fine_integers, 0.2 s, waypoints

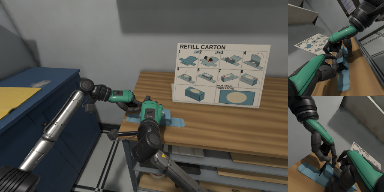R 545 36 57, 65 -1 -76, 76 -2 65, 33, tips 16 14 110, 15 80 111, 6 44 74, -10 40 66, -21 39 60. L 556 102 39, 9 -36 -93, -22 90 -37, 0, tips 33 -78 95, 29 -106 123, 6 -41 64, -10 -38 59, -22 -37 55. Base. Camera 176 10 427, 79 9 -61, 10 -99 -2
54529,3629,5657,18308,17893,6594,3339,1590,1352,10980,1544,8029,11094,622,4352,7432,-956,4000,6595,-2144,3890,5956,55646,10188,3903,-3648,30165,-5769,0,3292,-7789,9453,2865,-10631,12292,569,-4051,6427,-970,-3765,5870,-2186,-3727,5498,0,0,0

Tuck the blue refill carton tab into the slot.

54687,3630,5533,18315,17913,6567,3000,1608,1728,10934,1538,8045,11096,623,4354,7443,-956,4001,6604,-2127,3893,5962,55670,10238,3256,-3620,30257,-5427,0,3271,-7857,9393,2776,-9605,12591,567,-4016,6434,-963,-3807,5889,-2165,-3701,5521,6,-5,-1
